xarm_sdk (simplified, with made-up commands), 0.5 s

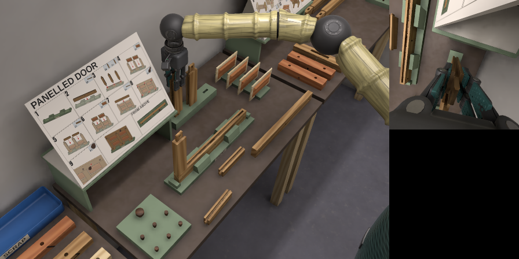R 974 -184 212, 0 0 -100, 100 -7 0, 22. Camera 285 661 1187, 38 -54 -75, -81 -58 0
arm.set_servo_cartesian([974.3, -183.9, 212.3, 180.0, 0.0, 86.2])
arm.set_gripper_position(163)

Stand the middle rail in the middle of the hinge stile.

arm.set_servo_cartesian([867.5, -159.7, 254.0, 179.9, 0.1, 86.2])
arm.set_gripper_position(0)
